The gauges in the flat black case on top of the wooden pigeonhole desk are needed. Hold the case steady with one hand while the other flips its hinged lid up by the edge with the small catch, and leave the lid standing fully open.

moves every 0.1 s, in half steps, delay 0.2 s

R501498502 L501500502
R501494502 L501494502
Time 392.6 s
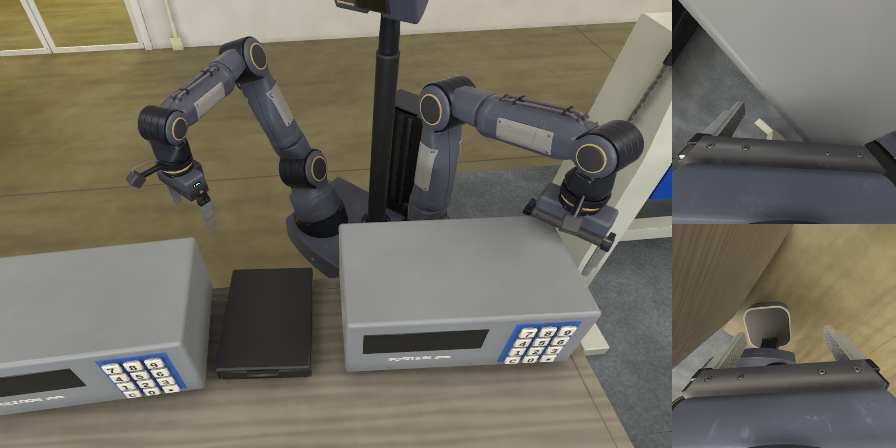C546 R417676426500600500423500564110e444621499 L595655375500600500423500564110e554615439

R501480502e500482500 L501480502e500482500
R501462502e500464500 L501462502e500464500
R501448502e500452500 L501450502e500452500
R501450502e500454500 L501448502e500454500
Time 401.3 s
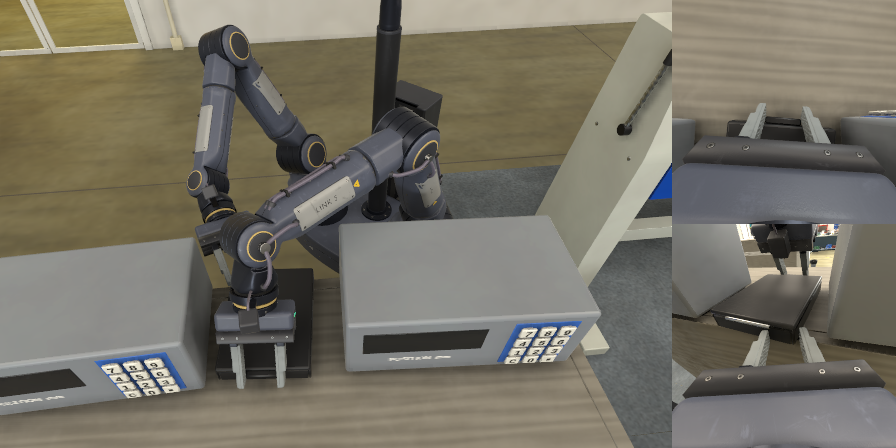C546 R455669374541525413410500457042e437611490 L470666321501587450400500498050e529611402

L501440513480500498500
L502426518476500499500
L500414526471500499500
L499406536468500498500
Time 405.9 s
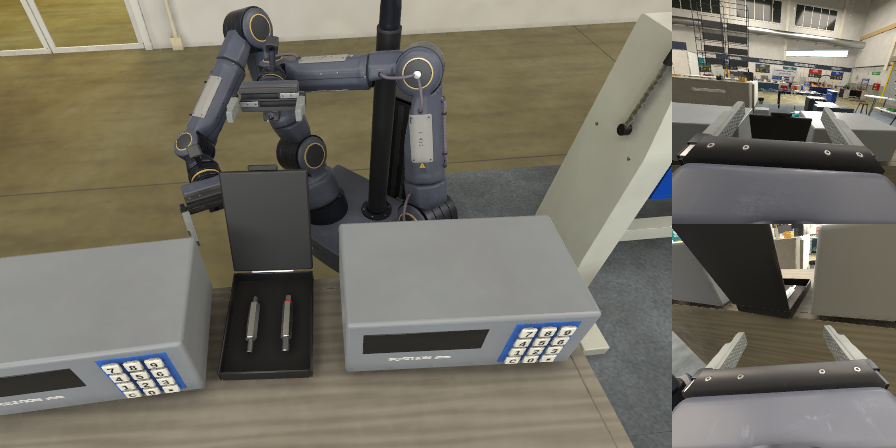C546 R444662397541525412409500458110e448607509 L468607416502481402400500498110e542606456

R503498498
L506500499
R503498498
L504498500
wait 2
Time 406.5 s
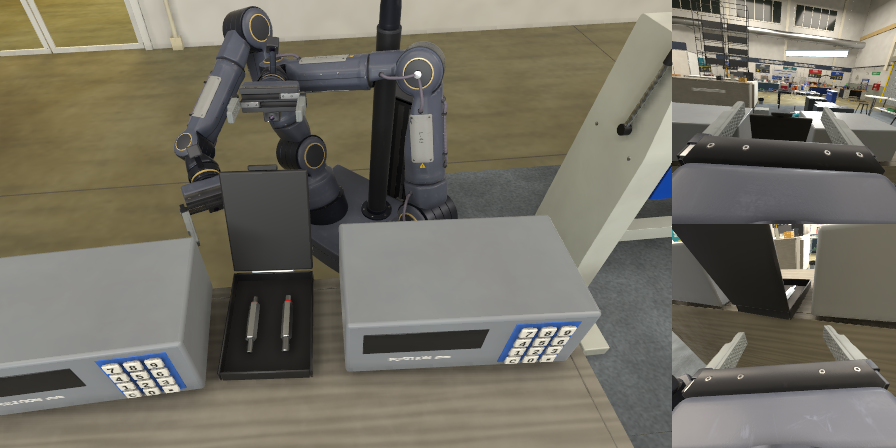C546 R444662397541525412409500458110e448607509 L468607416502481402400500498110e542606456

hold
hold
hold
hold
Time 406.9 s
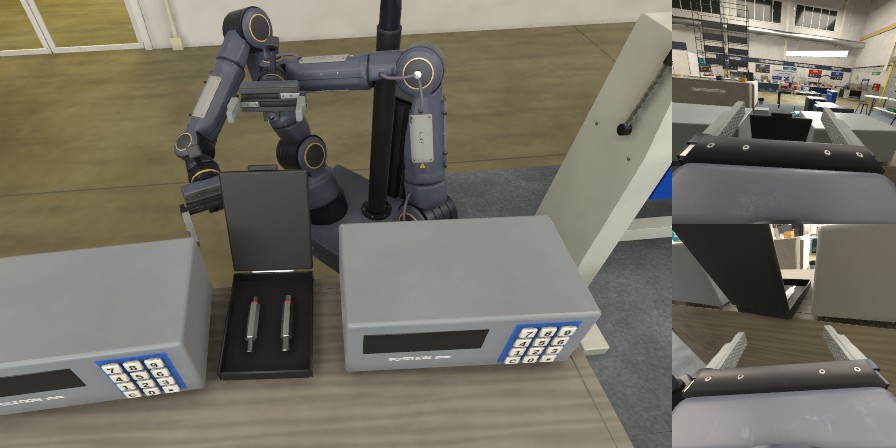C546 R444662397541525412409500457110e448607509 L468607416502481402400500498110e542606456

hold
hold
hold
hold
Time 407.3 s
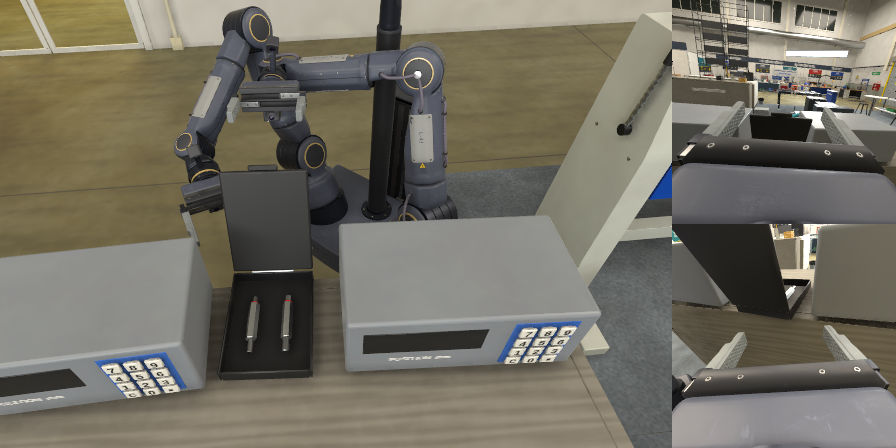C546 R444662397541525412409500458110e448607509 L468607416502481402400500498110e542606456

done
